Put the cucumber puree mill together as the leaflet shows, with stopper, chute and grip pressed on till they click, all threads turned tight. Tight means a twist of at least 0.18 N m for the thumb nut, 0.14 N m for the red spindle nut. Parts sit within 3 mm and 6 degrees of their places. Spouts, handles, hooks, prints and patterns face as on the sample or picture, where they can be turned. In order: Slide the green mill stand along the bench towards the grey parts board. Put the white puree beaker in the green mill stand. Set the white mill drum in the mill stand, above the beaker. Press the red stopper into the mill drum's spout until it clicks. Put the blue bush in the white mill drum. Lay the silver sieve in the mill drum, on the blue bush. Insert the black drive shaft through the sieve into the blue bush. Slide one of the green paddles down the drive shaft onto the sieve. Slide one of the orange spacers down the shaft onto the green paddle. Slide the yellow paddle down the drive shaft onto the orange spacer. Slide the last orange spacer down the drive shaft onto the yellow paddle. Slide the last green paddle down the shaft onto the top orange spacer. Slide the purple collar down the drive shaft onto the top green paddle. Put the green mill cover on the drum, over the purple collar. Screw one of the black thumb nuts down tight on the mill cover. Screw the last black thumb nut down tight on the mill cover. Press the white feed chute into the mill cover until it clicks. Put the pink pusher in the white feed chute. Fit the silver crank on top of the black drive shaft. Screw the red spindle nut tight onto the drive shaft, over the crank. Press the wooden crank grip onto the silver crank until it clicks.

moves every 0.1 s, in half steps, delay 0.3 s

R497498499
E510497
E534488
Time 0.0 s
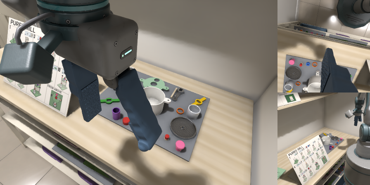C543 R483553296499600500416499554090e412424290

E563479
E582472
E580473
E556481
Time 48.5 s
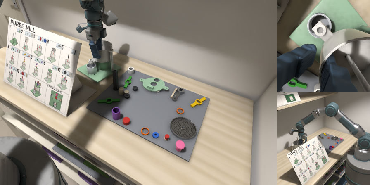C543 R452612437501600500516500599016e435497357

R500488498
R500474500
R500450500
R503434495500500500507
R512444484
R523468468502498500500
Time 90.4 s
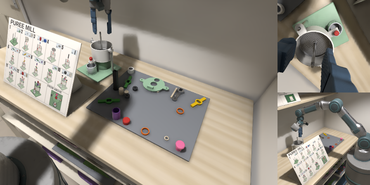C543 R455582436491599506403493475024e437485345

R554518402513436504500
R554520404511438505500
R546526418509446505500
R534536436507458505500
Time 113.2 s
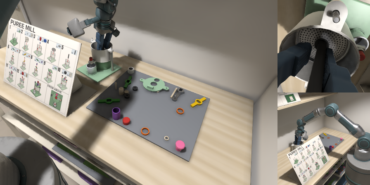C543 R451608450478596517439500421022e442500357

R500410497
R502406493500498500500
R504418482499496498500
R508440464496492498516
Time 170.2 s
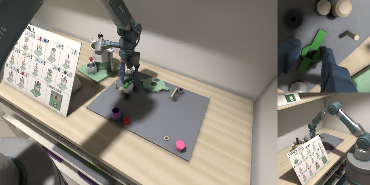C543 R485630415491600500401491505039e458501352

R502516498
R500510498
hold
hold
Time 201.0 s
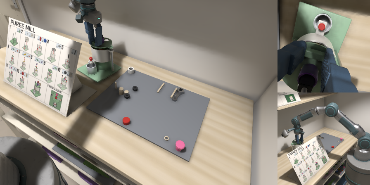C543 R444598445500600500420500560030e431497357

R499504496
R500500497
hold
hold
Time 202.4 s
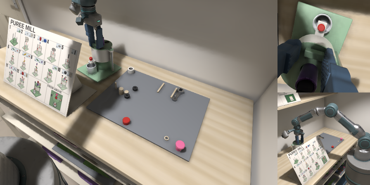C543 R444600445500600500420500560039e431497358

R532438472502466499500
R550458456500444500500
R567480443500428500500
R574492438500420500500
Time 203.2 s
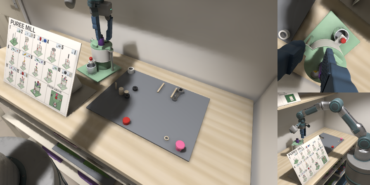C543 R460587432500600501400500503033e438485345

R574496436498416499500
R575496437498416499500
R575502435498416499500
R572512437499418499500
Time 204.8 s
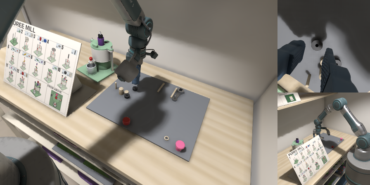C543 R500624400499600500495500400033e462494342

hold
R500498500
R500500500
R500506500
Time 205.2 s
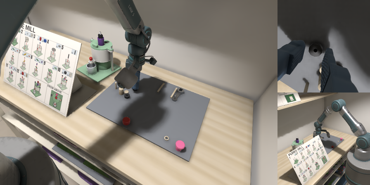C543 R499628399500600500495500400033e462495343

R498512500500498500500
R498520500
R498522500
R498520500
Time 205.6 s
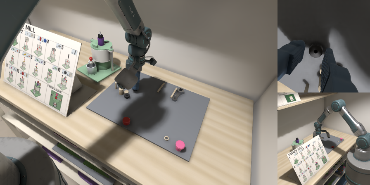C543 R500630400500600500495500400033e463496344

R500514500
R500506500
hold
hold
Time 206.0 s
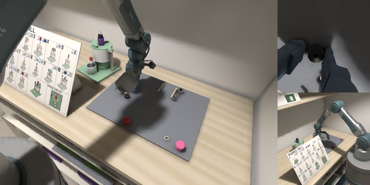C543 R500634400500600500496500400033e464499346

R498498498500500500481
hold
hold
hold
hold
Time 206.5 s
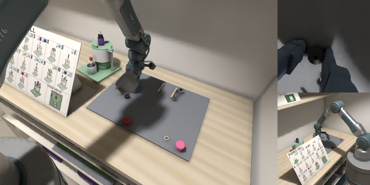C543 R500635400500600500496500400027e464499346

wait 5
R498498500
R496500500
hold
hold
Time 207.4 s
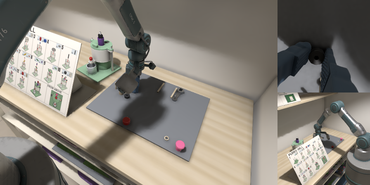C543 R500635400500600500496500400023e464499346

hold
R498488498
R498472498
R498452498
R496436500500498500500
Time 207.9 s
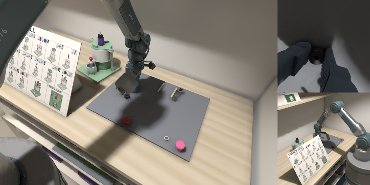C543 R499634400500600500496500400023e463499346

R484416507500494500500
R471402515500488500500
R449404525500478500500
R430420536500470500500
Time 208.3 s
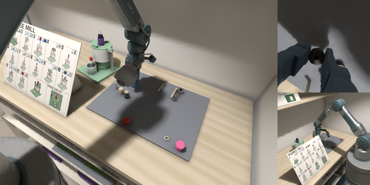C543 R498621401500600500498500400023e460492342

R415440543498464500500
R408454548498462500500
R404460549500460500500
R403462550501458502500
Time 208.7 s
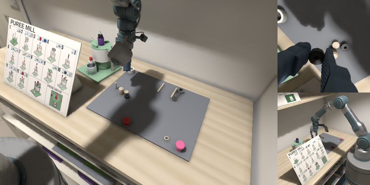C543 R485604408500600500518500402023e449484339

R405462550501458503500
R407462554500458500500
R413462562500458500500
R422462572502458501500
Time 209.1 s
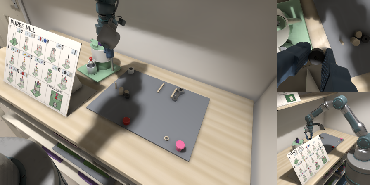C543 R464596420500600499547499412023e439483341

R437464582500458503500
R450464591502458501500
R466466597501462501500
R480470598503466500500
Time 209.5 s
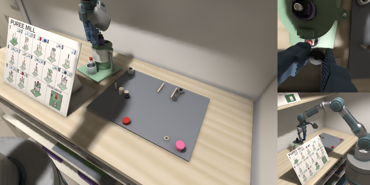C543 R447589435501600499572499431023e431487349

R494486581503474500500
R500504559503482501500
R502520531503490501500
R501524511
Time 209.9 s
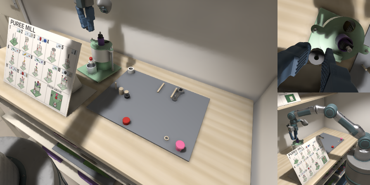C543 R442584455501600499587499451023e429503362

R502516499
hold
hold
hold
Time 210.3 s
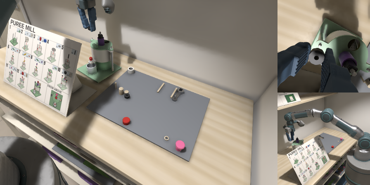C543 R442588460500600500590500455023e430509366

hold
hold
R502496495
R504496494
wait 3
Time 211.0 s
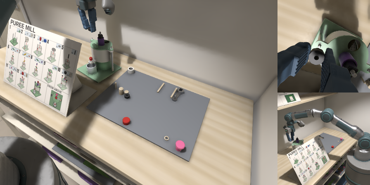C543 R442588460500600500589500455023e430509366

R500504496
R500514496
R500528496
R501536497
R501532497
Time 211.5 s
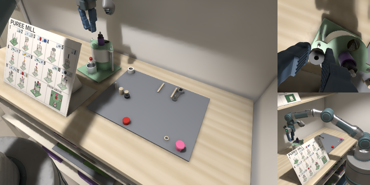C543 R442589460500600500589500455023e430509366

R500520496
R500508496
hold
hold
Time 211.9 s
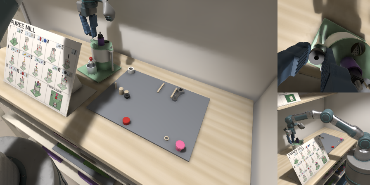C543 R442596460500600500589500455023e430510367

hold
R501498497
R501502497498500501500
R501506497
R501508497
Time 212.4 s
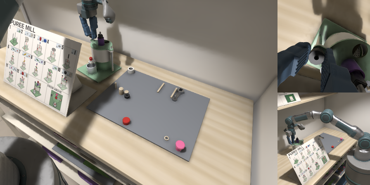C543 R442597460500600500589500455023e430511367

R500496496
hold
hold
hold
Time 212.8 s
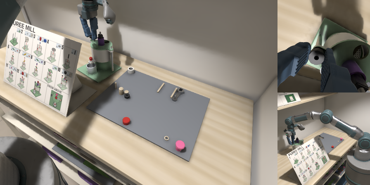C543 R442599460500600499589500455023e430512368

R501498497
hold
hold
hold
R502498495
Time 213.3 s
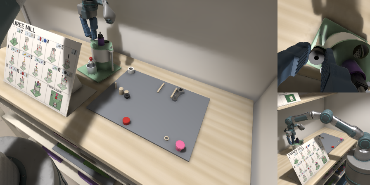C543 R442598460500600499589500455023e430512368

R503498496
hold
hold
R499496498
hold
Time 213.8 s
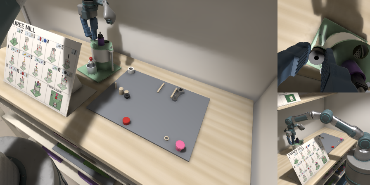C543 R443598460500600499589500455023e430512368

R498498496
R499498494
hold
R502496495
R504496496
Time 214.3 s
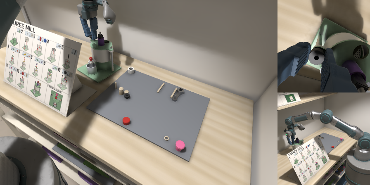C543 R442599460500600499589500455023e430512368

hold
R502498499
hold
R501498497
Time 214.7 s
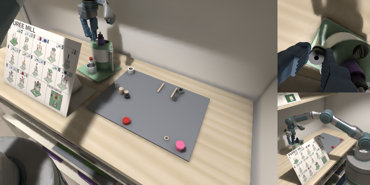C543 R443598460500600499589500455023e430512367

R500500496
R500504496
R500506496
R500506496
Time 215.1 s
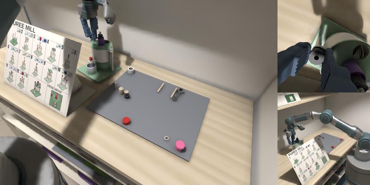C543 R443599460500600499589500455023e430512368

hold
hold
R498504492500548500500
R495504489500596500500
R492504488501616502500
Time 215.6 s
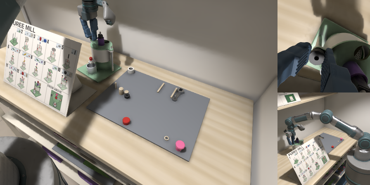C543 R442600460500600499589499455022e430512368

R490504490501616501500
R488504493502618501500
R489504496501618503500
R488504499502616502500
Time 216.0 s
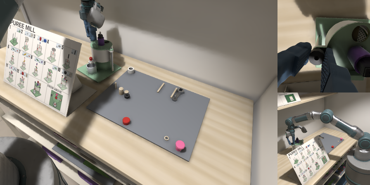C543 R441600458500600499543499410022e429510367

R488504501502616502500
R489504506503618501500
R491504508503618501500
R493504510504616502500
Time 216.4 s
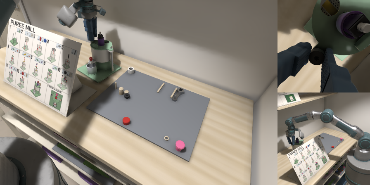C543 R439600458500600499460499408022e428510367

R496504512504616501500
R499504513502618501500
R502504513502618500500
R504504512504616500500
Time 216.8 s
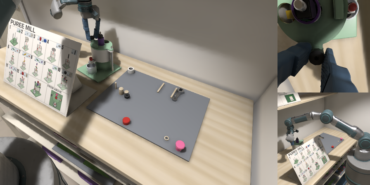C543 R437600460500600499404500471022e428512368

R507504511502616499500
R510504511502616499500
R512504508502610499500
R509504505503570500500
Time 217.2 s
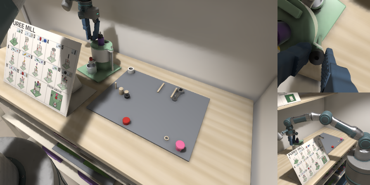C543 R437600462500600500416500554022e428515370

hold
hold
hold
R501498498500500500500
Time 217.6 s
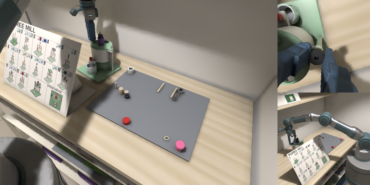C543 R438600463500600500464500593022e429517370

hold
hold
hold
R500496496
hold
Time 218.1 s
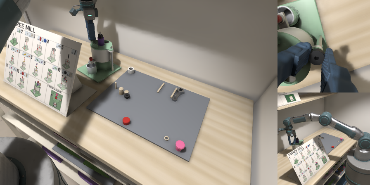C543 R438600463500600500464500593022e429517370

hold
hold
R501496496500500500510
R501496496500500500508
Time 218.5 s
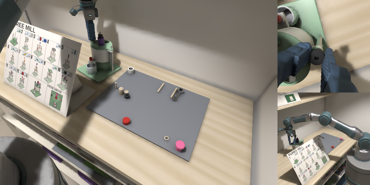C543 R438600463500600500464500593022e428516370

hold
hold
R500498496502490501500
R497496497507450503500
R493496497512410507500
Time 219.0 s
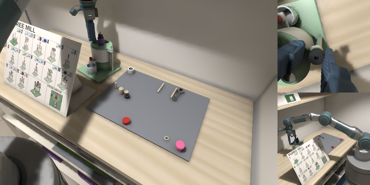C543 R438600464500600500464500593030e429516370

R490494492513394509500
R491498488509390512500
R492496485505390514500
R494498483502390515500
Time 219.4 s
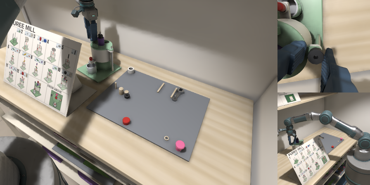C543 R437600463495600505427493568030e430511367

R499496481501390508500
R502498479498390502500
R506498482498390500500
R508498483498390500500
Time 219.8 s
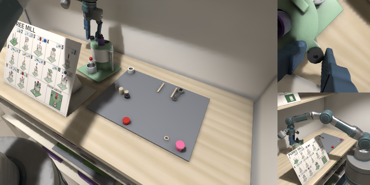C543 R436599461483599499402483494030e433515369

R512498483498390499500
R515498486498390499500
R517498489499390499500
R516498493500390500500
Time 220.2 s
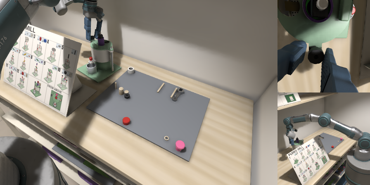C543 R437599458489599487437483424030e431523373

R516498497499390498500
R514496500500390498500
R514496503500390498500
R513496506501390498500
